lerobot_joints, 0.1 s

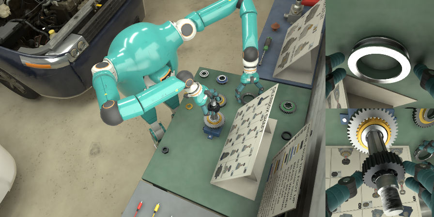R joints 123 45 -80 106 91 -63 -36, 475 84 989, 24 38 -89, -64 76 16, 50, tips 0 -28 145, 12 37 149, -12 42 146. L joints 58 102 -56 122 -94 38 102, 459 333 820, 36 -28 -89, 50 86 -7, 91, tips 0 54 145, 12 -54 147, -12 -54 147. Torso joints 413. Base. Camera 984 -316 1907, -57 19 -80, 54 82 -19
{"right_j1.pos": 123.4, "right_j2.pos": 44.8, "right_j3.pos": -79.5, "right_j4.pos": 106.4, "right_j5.pos": 90.8, "right_j6.pos": -63.2, "right_j7.pos": -36.2, "right_grip.pos": 40, "right_thumb_x.pos": 0.0, "right_thumb_y.pos": -27.9, "right_thumb_z.pos": 144.9, "right_index_x.pos": 11.5, "right_index_y.pos": 36.5, "right_index_z.pos": 149.4, "right_middle_x.pos": -11.5, "right_middle_y.pos": 42.0, "right_middle_z.pos": 146.4, "left_j1.pos": 58.0, "left_j2.pos": 101.8, "left_j3.pos": -56.1, "left_j4.pos": 122.0, "left_j5.pos": -93.6, "left_j6.pos": 38.3, "left_j7.pos": 101.9, "left_grip.pos": 72, "left_thumb_x.pos": 0.0, "left_thumb_y.pos": 54.4, "left_thumb_z.pos": 145.5, "left_index_x.pos": 11.5, "left_index_y.pos": -53.6, "left_index_z.pos": 146.6, "left_middle_x.pos": -11.5, "left_middle_y.pos": -53.6, "left_middle_z.pos": 146.9, "t1.pos": 412.7, "forward.pos": 0.0, "left.pos": 0.0, "turn_left.pos": 0.0}

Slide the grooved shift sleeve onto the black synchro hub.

{"right_j1.pos": 120.5, "right_j2.pos": 44.0, "right_j3.pos": -81.2, "right_j4.pos": 107.6, "right_j5.pos": 86.5, "right_j6.pos": -61.1, "right_j7.pos": -34.5, "right_grip.pos": 28, "right_thumb_x.pos": 0.0, "right_thumb_y.pos": -13.6, "right_thumb_z.pos": 140.7, "right_index_x.pos": 11.5, "right_index_y.pos": 17.2, "right_index_z.pos": 146.1, "right_middle_x.pos": -11.5, "right_middle_y.pos": 42.0, "right_middle_z.pos": 146.4, "left_j1.pos": 58.0, "left_j2.pos": 101.8, "left_j3.pos": -56.1, "left_j4.pos": 121.9, "left_j5.pos": -93.4, "left_j6.pos": 38.2, "left_j7.pos": 101.8, "left_grip.pos": 72, "left_thumb_x.pos": 0.0, "left_thumb_y.pos": 54.7, "left_thumb_z.pos": 145.9, "left_index_x.pos": 11.5, "left_index_y.pos": -53.6, "left_index_z.pos": 147.0, "left_middle_x.pos": -11.5, "left_middle_y.pos": -53.3, "left_middle_z.pos": 147.0, "t1.pos": 412.7, "forward.pos": 0.0, "left.pos": 0.0, "turn_left.pos": 0.0}
